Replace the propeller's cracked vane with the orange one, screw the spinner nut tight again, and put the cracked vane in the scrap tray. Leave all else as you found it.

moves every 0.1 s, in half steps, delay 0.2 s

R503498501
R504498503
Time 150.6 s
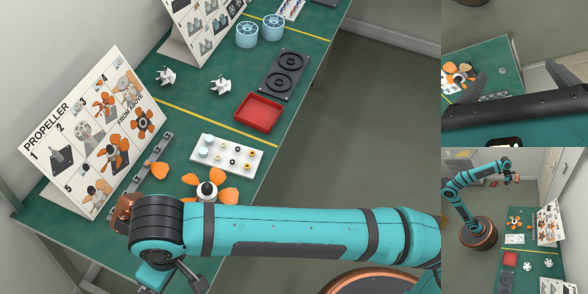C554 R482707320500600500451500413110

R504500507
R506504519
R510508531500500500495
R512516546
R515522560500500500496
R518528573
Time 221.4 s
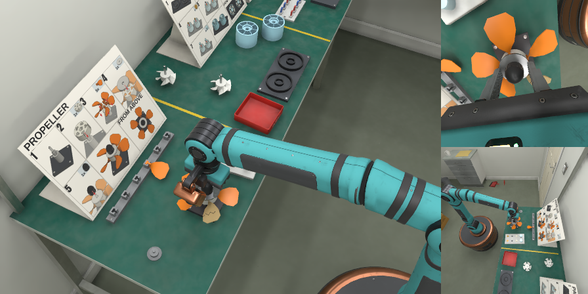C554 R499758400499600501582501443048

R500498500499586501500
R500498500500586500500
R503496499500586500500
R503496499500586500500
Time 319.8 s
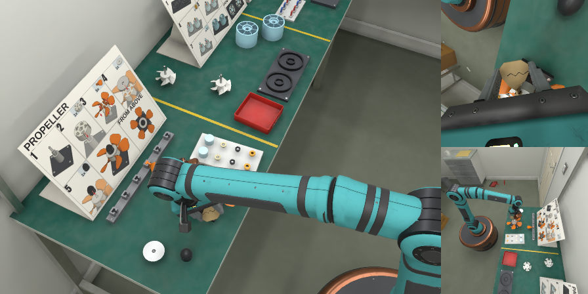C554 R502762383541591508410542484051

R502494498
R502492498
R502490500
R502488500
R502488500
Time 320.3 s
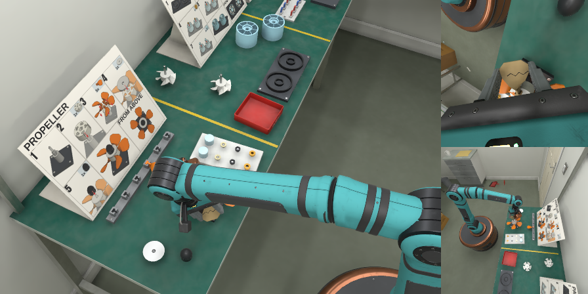C554 R502761383541591508410542484051

R502488498
R502488498
R502488498
R502488500
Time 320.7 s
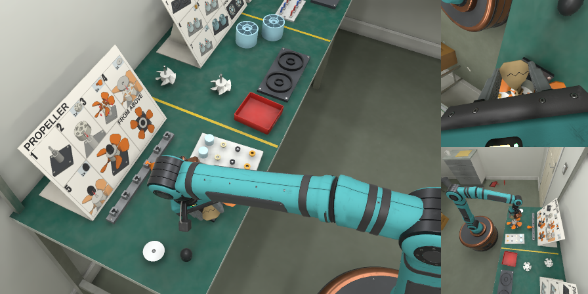C554 R502759382541591508411542484051

R502488500
R502488500
hold
hold
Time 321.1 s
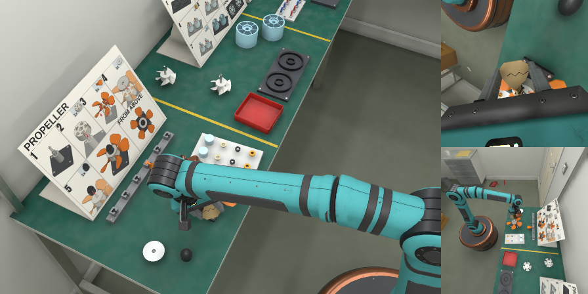C554 R502758382541591508411542484051

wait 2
R502494500
R502488500
R504480499
R504472499
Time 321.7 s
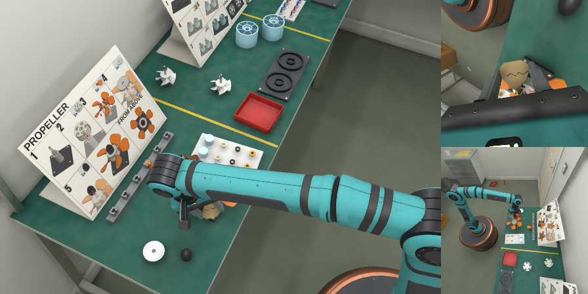C554 R502757382541591508411542484051

R506462499
R506454503500498502500
R510450512500496502500
R514452525499492504500
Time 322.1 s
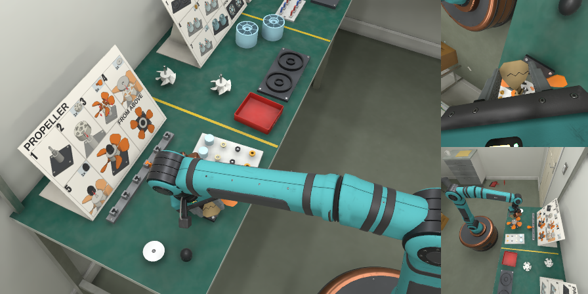C554 R502754382541591508410542484051

R524464545497484506500
R532476565496476509500
R539486584496470511500
R544488596495466513500
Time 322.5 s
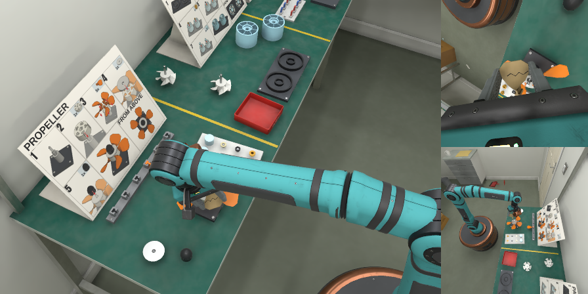C554 R504747385539592508410540481051

R547492602496464513500
R547492603495464515500
R547492603496466516500
R549494604495466515500
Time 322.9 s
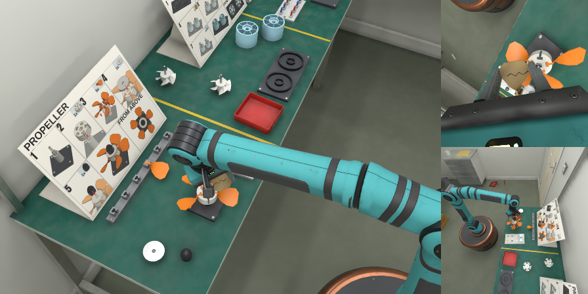C554 R510745399532594511413534465051

R548500604495470513500
R547504603494472510500
R545508604494474510500
R544508603492476509500
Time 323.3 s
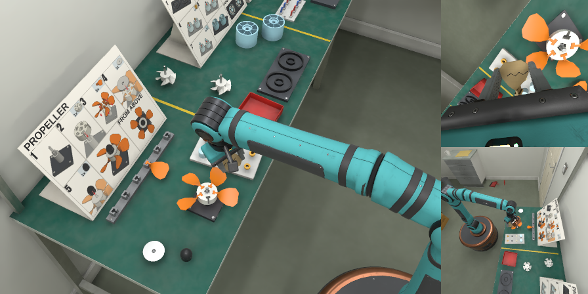C554 R517745415522597513418525448051

R543506604491476508500
R542506602493476509500
R541504603492476509500
R543504601492476509500
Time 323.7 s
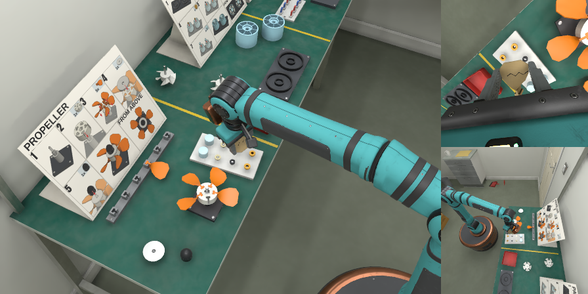C554 R523746431515598511425519436051

R544504601492478509500
R544504603491478508500
R542504603492478510500
R543504603492476509500
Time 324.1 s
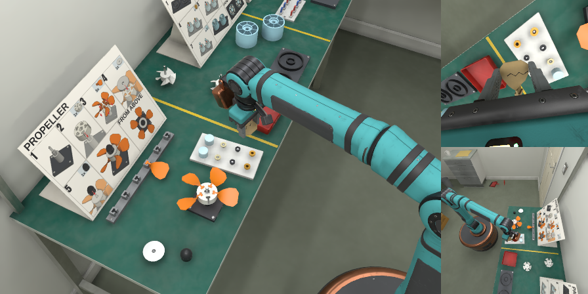C554 R530748449509599507434511425051

R543506601493476508500
R544508597493478508500
R541516589495480506500
R538528580494484506500
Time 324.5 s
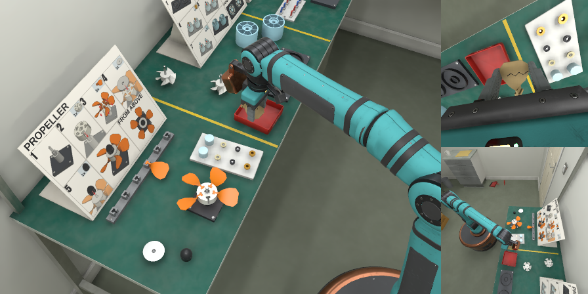C554 R536749464504600503442505418051

R533542564498488504500
R529552550498492501500
R523554536
R518552524
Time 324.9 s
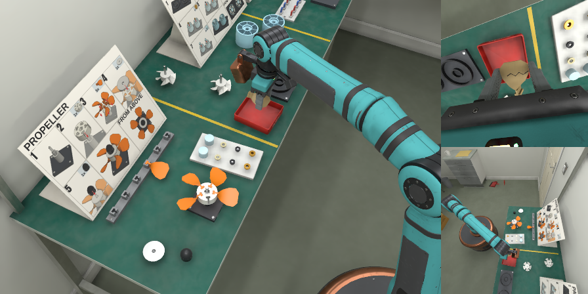C554 R542753477500600500451500413051

R512544514500498500500
R506536506
R503526501
R500518500
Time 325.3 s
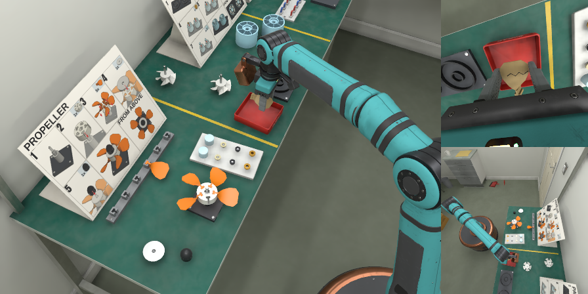C554 R545762482500600500452500412051

hold
hold
hold
hold
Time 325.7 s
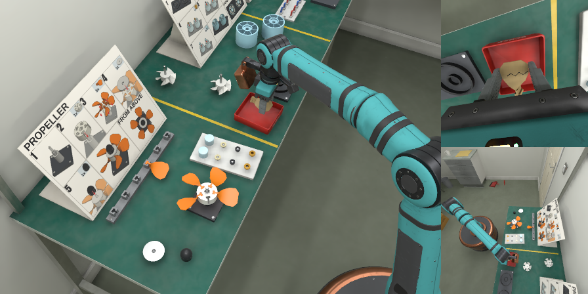C554 R545765483500600500453500412051

hold
hold
R500496496
hold
R499496494
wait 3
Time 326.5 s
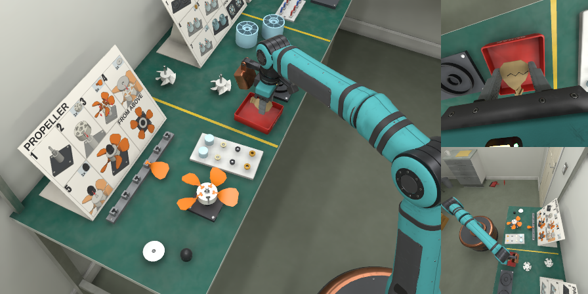C554 R545765482500600500453500412051

hold
R501508497
R501518497
R501530497
R501536497
R499538498
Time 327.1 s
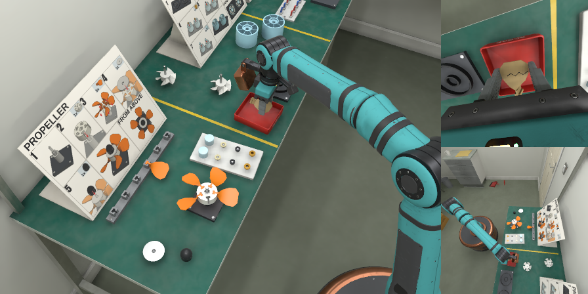C554 R545766482500600500453500412051

R499534498
R499522498
hold
R501500497
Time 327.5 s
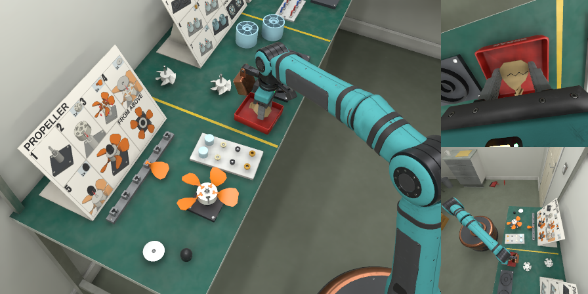C554 R545772482500600500453500412051

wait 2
R501498497
R501502497
R501504497
R501506497
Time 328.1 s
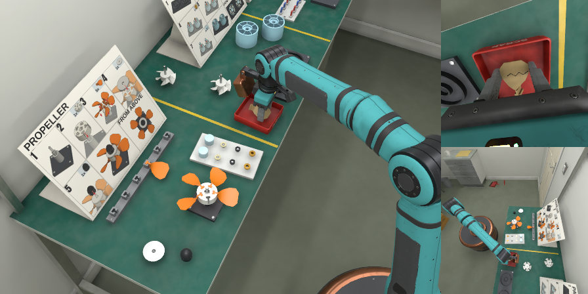C554 R545774482500600500453500412051

R501504497
R499504498
R499502498
R499502498
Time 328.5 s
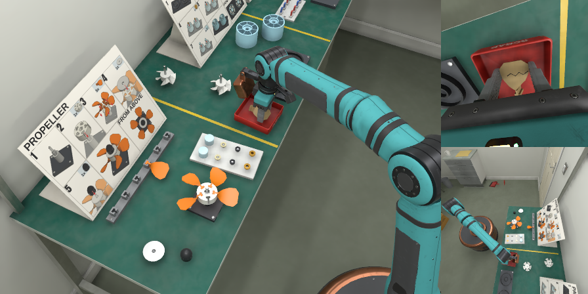C554 R545775482500600500453500412051

R501502497
R501504497
R501504497
R501504497
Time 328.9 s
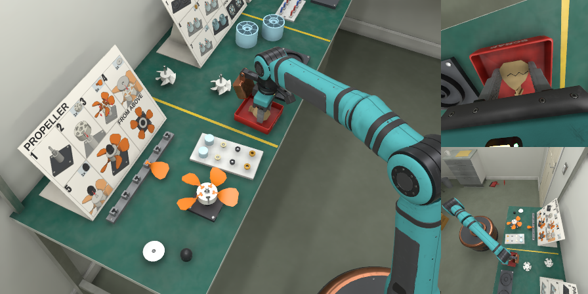C554 R545776482500600500453500412051

hold
hold
hold
hold
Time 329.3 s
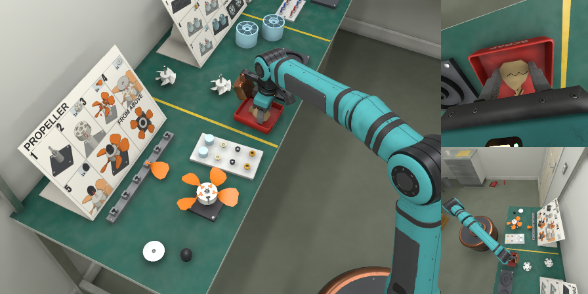C554 R545777482500600500453500412051

R501498497500500500514
R501498497500500500513
hold
hold
hold
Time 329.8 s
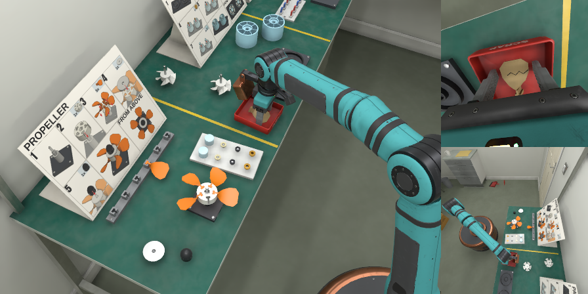C554 R545777482500600500453500412064

hold
R500490500
R500480500
R500464500
R502452499
R501440497
R499434498
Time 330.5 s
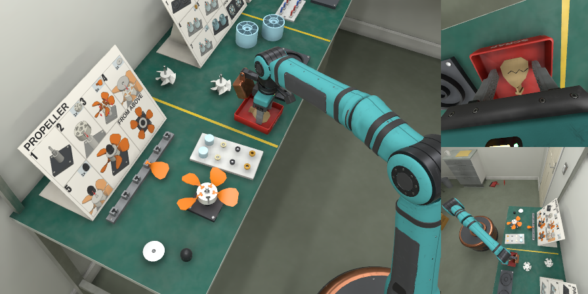C554 R545775483500600500453500412064

R499438498
R501448497
R501462497
hold
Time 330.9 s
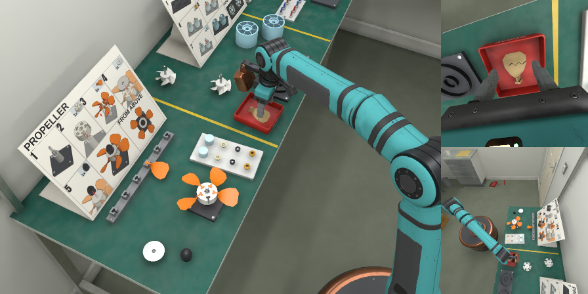C554 R545766483500600500453500412064

hold
hold
hold
R498494496
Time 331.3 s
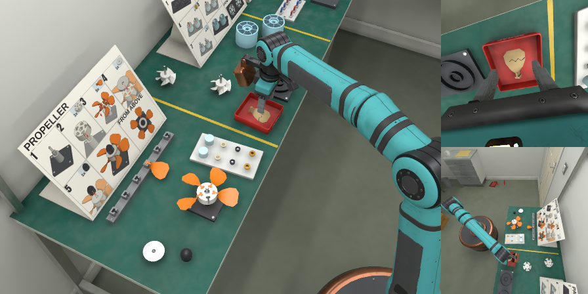C554 R545762482500600500453500412064

R496492493
R488488486502500499500
R481484478504500500500
R472480469506500499500
R465476464508500498500
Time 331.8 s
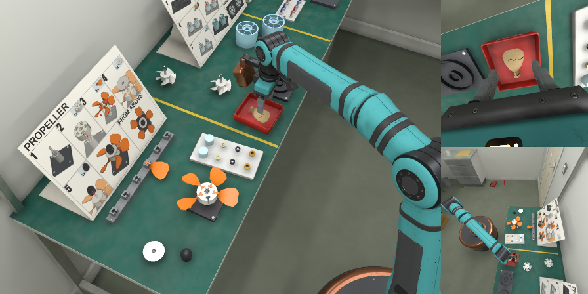C554 R544761482500600500453500412064

R457470457507498496500
R448466450509498495500
R440462443511498494500
R431464437511498494500
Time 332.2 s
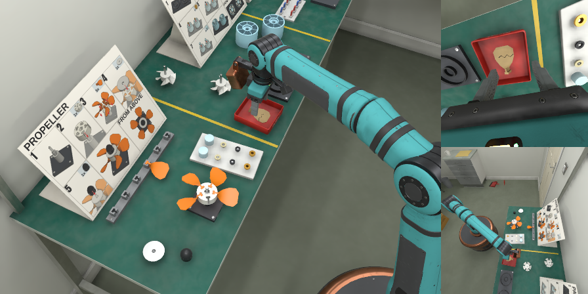C554 R538758476502600504453504412064

R423470434512498493500
R416478433512498494500
R412484435512498494500
R413490437513498495500
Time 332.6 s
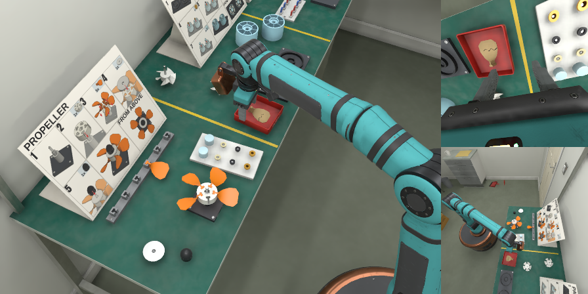C554 R527753467505599510454511412064

R412494437513498495500
R410496438515498495500
R409496436514500493500
R410498436514500493500
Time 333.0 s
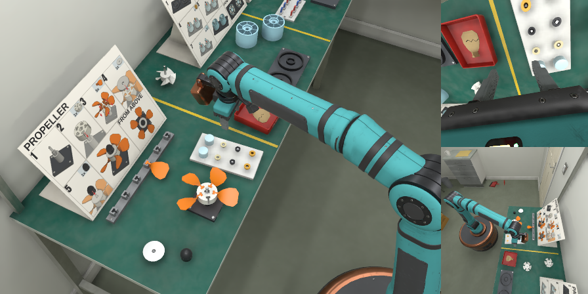C554 R514752458508598517456518412064

R409498434513498494500
R409498434513498494500
R407498435513498494500
R406496437513498496500
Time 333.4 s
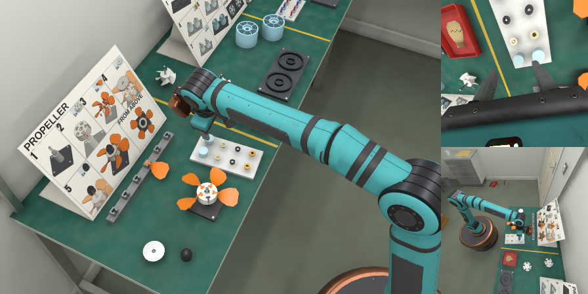C554 R500752448512596524457527414064

R408494436515498495500
R410496435515498495500
R410500435513498494500
R413506435511498495500
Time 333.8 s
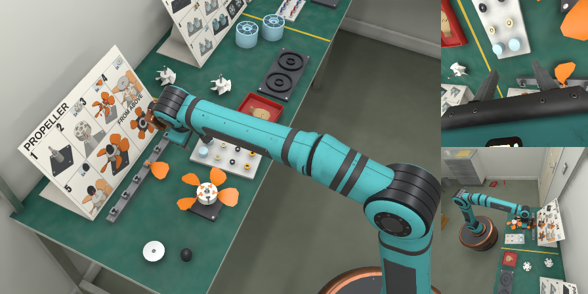C554 R485752439515594531459535416064

R421522438
R427536440505500497500
R441546446
R451554452
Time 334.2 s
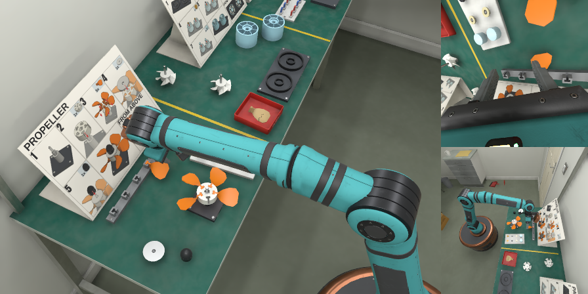C554 R471753429517591537461541417064

R464554466
R477550480
R489546496
R500538504
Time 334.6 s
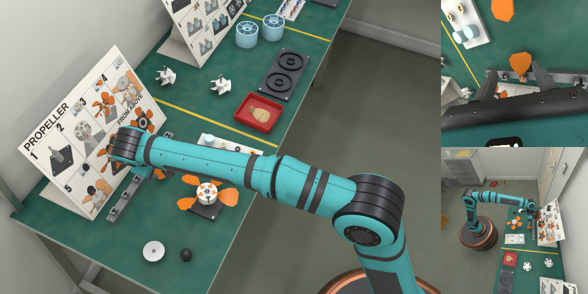C554 R463763422518591538461542418064

R504526509
R506516508
R504508505
hold
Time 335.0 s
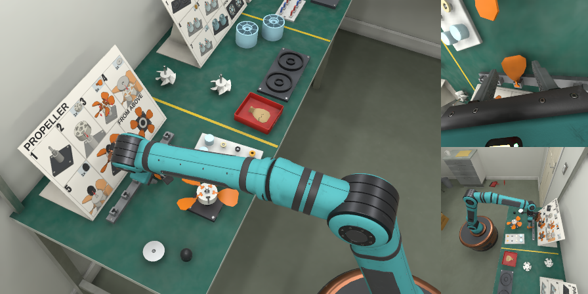C554 R463768422518591538461542418064

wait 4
R503498501
R504498503
hold
hold
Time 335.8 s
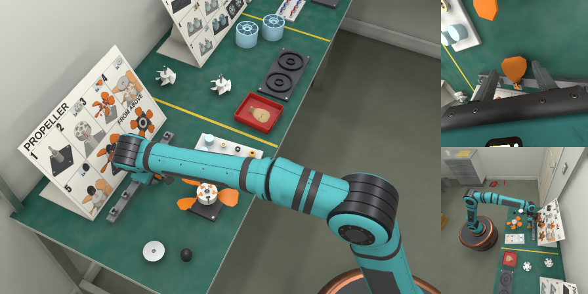C554 R463769423518591538461542418064

hold
hold
R503498501500498500496
R504502503
R503506505
